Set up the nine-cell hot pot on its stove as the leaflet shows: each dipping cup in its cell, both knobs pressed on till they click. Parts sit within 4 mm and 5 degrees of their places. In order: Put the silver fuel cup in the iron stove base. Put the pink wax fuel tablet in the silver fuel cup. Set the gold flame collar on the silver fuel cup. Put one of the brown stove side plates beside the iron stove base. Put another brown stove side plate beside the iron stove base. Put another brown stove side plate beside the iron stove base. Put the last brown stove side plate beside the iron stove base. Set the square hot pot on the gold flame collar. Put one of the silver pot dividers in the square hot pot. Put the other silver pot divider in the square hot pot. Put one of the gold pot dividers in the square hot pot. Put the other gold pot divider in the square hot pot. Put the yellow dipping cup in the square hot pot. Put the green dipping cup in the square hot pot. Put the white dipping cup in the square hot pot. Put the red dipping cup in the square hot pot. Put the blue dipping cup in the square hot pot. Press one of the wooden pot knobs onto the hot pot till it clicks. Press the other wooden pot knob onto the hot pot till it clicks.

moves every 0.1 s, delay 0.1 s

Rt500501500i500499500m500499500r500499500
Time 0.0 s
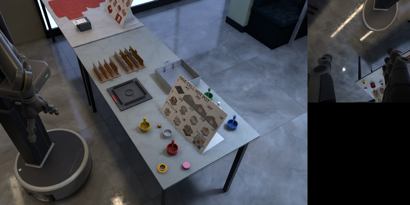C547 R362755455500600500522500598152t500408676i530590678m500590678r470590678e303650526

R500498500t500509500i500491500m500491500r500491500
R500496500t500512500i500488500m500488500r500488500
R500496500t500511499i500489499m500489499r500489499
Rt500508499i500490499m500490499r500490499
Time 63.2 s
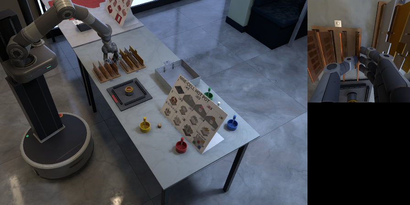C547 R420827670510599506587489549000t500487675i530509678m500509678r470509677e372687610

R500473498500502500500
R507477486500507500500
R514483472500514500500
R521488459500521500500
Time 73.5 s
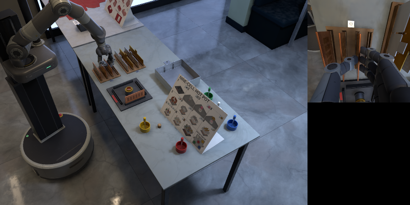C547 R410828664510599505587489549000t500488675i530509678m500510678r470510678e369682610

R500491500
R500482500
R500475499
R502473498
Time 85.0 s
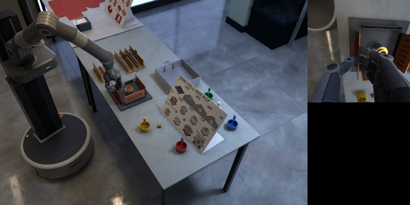C547 R432825590510599505587489547000t500487676i530509678m500509678r470510678e362683562

R500507500
R499504500
hold
hold
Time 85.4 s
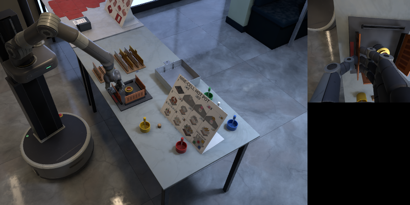C547 R432827590510599506587488547000t500487676i530509678m500509678r470510678e364685562

hold
R500500500t500511496i500494498m500494498r500494498
R500500500t500504498i500498499m500498499r500498499
Rt500499500i500501500m500501500r500501500
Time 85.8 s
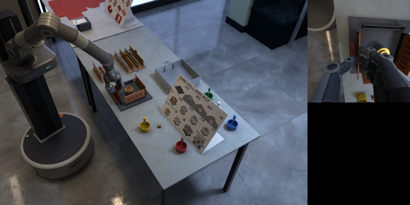C547 R432827590510599505587488547000t500487676i530509678m500509679r470510678e364685562

Rt500498500i500502500m500502500r500502500
Rt500497500i500503500m500503500r500503500
Rt500496500i500504500m500504500r500504500
Rt500493500i500508500m500508500r500507500
Rt500496500m500506500
Ri500504500
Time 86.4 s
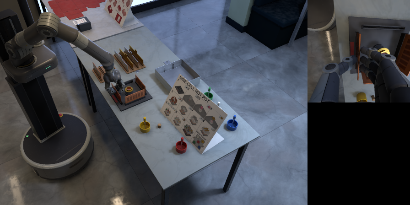C547 R432827590510599505587488547010t500482676i530514678m500515679r470515678e364685562

hold
R500498500
R500489500
R499480500
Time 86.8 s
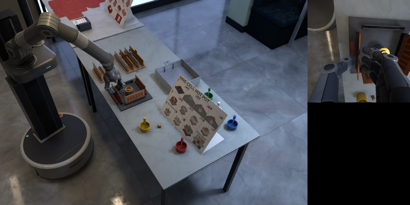C547 R432827590510599505587488547015t500480676i530518678m500518679r470519678e364684562

R498474502
R496472506
R487479520
R477488534
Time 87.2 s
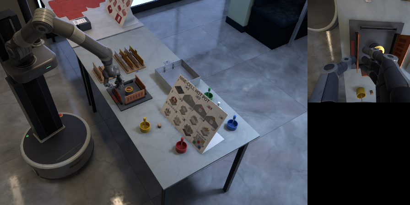C547 R431816591511599505587488547016t500480676i530518678m500518679r470519678e358678563

R470493546e493484523
R467495551
R465498552500499500500
R464499553
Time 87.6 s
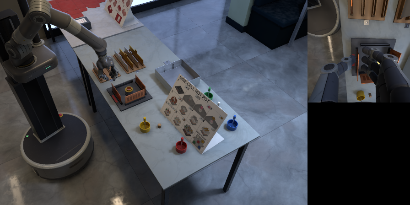C547 R419813610511599505587488547016t500480676i530518678m500518679r470519678e355670573

R464499553
R464500553
R465502552500500501500
R466504550
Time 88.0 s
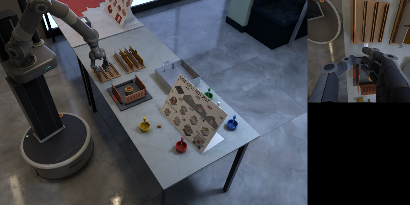C547 R404812633511599505587488548016t500480676i530518678m500518679r470519678e352665589

R472508542501499501500
R479512530
R489520515
R497528504
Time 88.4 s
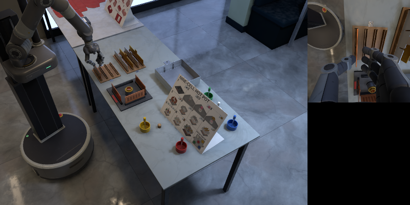C547 R391816651510599505587489549016t500480676i530518678m500518679r470519678e352665602

R501528500500500500500e517516513
R501522499
R500512499
R499503500
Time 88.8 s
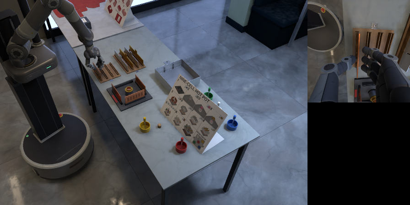C547 R391827652509599505587489548016t500480676i530518678m500518679r470519678e359671609

hold
hold
Rt500505500i500495500m500494500r500495500
Ri500494500r500494500
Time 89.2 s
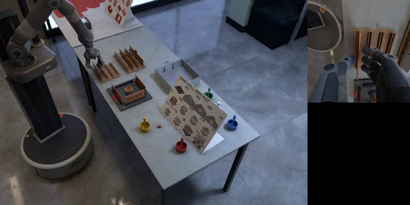C547 R390828652510599505587489549015t500480676i530518678m500518679r470519678e359672610

Rt500505500i500494500m500493500r500494500
Rt500505500i500494500m500493500r500494500
Rt500505500i500494500m500494500r500494500
Rt500505500m500495499r500494500
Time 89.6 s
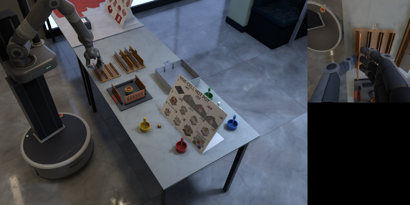C547 R390828652510599505587489549002t500485676i530511679m500510679r470511679e359672610

Rt500505498i500498499m500496498r500498499
Rt500510495i500496497m500494497r500496497
Rt500515492i500493496m500492496r500494496
hold
Rt500514493i500492497m500490496r500492497
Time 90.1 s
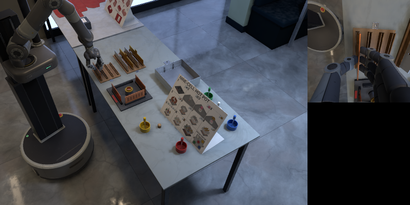C547 R390828652510599505587489549000t500487676i530509678m500509679r470510678e359672610

Rt500514494
hold
R500498500
R500491500
R500483500
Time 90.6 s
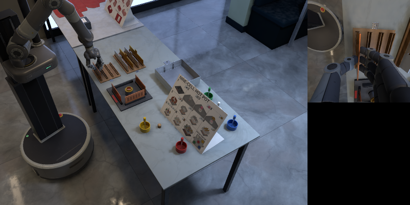C547 R391827653510599505587489549000t500487676i530509678m500509679r470509678e359672610

R499477500
R501474499500501500500
R508478495500507500500
R517485490500515500500
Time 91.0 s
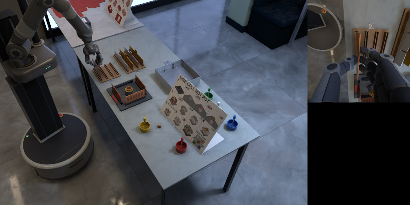C547 R391817652510599505588488547000t500487676i530509678m500509679r470509678e354667604

R526490486500522500500
R530493483500527500500
R532496481500529500500
R533497481500529499500
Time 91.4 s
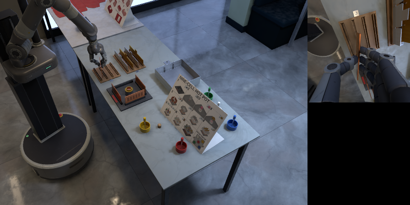C547 R403813645511599501598489513000t500487676i530509678m500509679r470509678e353665602

R533497481500529499500
R533497481500529499500
R533498480499529499500
R533498481499529499500
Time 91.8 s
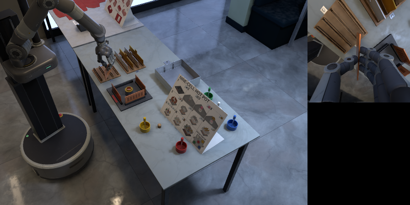C547 R417813637511599496594488469000t500487676i530509678m500509679r470509678e356668602

R533498482499529499500
R533499481499529499500e514513501
R532501481499528499500
R531502481500527499500
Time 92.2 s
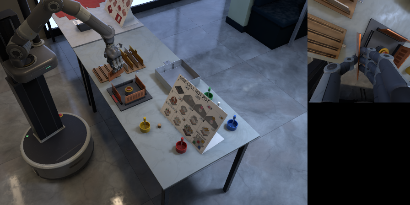C547 R432812628509599490572487431000t500487676i530509678m500509679r470509678e362673604

R525506486500522499500
R517512490499515499500
R508517495499507499500
R503518499
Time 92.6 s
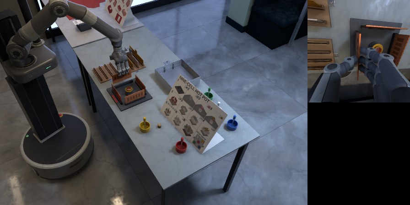C547 R441816622506599487548486414000t500487676i530509678m500509679r470509678e368681605

R500511500
hold
hold
hold
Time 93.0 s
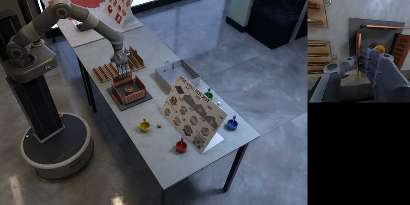C547 R442821622506599487548486414000t500487676i530509678m500509679r470509678e371684606

R500501500502500500500
R500502499503500500500
R499505498
R499507500
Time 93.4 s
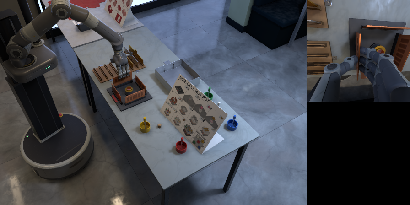C547 R442821622506599490548488413000t500487676i530509678m500509679r470509678e371684604

R499509501
R500509500
R500509499
R500507500
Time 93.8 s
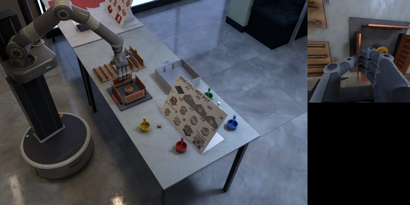C547 R442826622506599490548488413000t500487676i530509678m500509679r470509678e372686604

R499504501
R499501500
hold
hold
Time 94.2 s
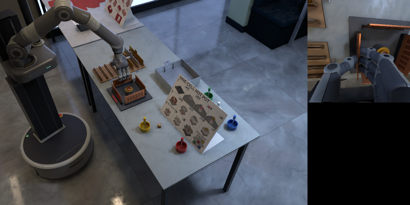C547 R441827622506599490548488413000t500487676i530509678m500509679r470509678e373687605

hold
Rt500511495i500494498m500493497r500495498
Rt500504498i500498499m500498499r500498499
R500500500t500499500i500501500m500501500r500501500
Rt500498500i500502500m500502500r500502500
Rt500497500i500503500m500503500r500503500
Rt500496500i500504500m500504500r500504500
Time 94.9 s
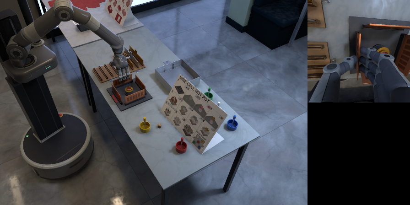C547 R442827622506599490548488413002t500485676i530511678m500511679r470511678e373687605

Rt500488500i500512500m500513500r500512500
Rt500483500i500518500m500518500r500518500
Rt500486500
hold
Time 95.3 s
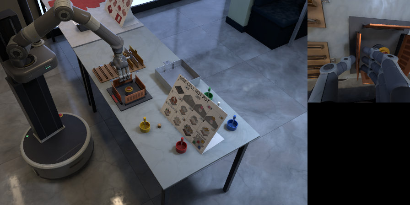C547 R441827622506599490548488413023t500476676i530521678m500522679r470522678e373687605

hold
hold
R500498500
R500490500
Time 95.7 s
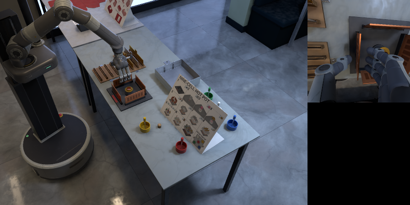C547 R441827622506599490548488413040t500467676i530530678m500530679r470531678e373687605

R501482500500499499500m500500499
R505478500499496497500
R511478500497491495500
R522478501495483491500
